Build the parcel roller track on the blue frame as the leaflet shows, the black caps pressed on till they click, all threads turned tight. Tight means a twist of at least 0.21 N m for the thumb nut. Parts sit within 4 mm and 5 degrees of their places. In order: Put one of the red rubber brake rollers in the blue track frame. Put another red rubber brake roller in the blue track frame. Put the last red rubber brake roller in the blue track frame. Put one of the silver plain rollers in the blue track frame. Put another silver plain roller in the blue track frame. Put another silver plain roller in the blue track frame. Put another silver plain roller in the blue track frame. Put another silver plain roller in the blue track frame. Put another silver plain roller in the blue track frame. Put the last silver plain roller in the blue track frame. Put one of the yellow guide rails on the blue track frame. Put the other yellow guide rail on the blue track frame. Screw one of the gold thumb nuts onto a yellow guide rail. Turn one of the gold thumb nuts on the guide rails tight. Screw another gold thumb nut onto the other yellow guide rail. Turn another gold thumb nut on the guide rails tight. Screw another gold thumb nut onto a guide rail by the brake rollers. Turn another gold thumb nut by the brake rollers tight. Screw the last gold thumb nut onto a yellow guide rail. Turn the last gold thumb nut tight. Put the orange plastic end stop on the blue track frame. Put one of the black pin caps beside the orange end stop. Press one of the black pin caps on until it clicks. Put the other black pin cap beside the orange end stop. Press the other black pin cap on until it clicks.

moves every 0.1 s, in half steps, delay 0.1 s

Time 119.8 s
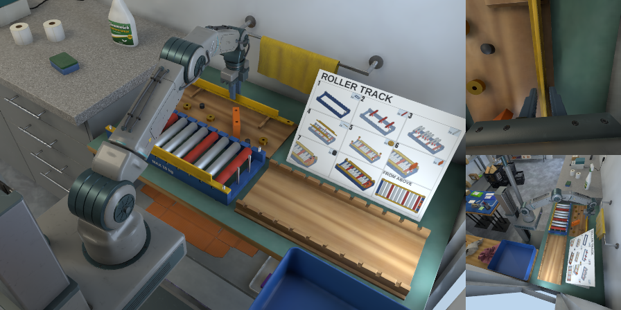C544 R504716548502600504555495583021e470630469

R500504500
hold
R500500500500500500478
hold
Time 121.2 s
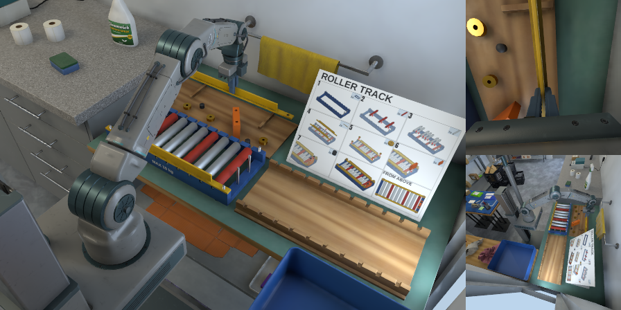C544 R500704542502600504555496583005e468618462

R442466409
R439482403497500502500
R437494399496500501500
R438498401496500501500
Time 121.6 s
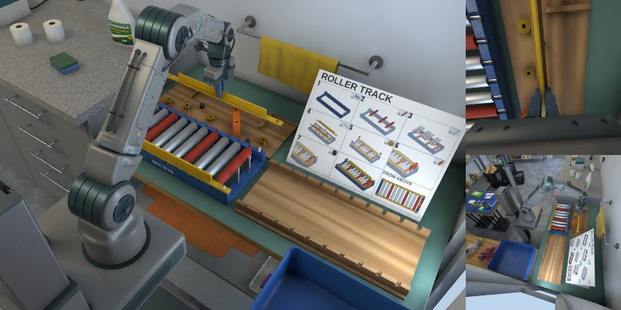C544 R488699522501600502556498583005e461599448

R442504409497500502500e464446450
R450508420497500502500
R465512441
R479512466
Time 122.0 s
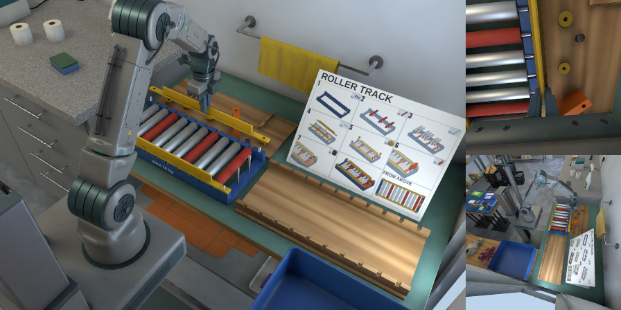C544 R478701505500600501556499583005e455589439

R492508486498500501500
R498502497
hold
hold
R500506500
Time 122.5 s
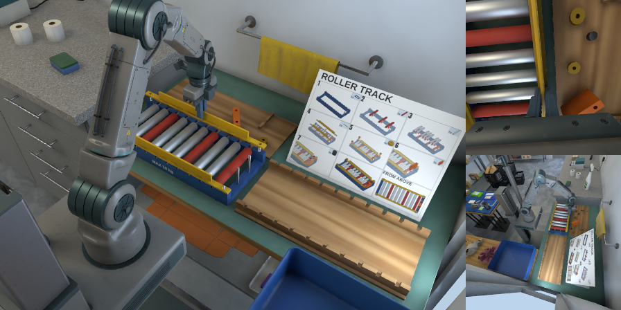C544 R477702503500600500556500583005e455589438

R500514500
R500518500
R500518500
R500518500
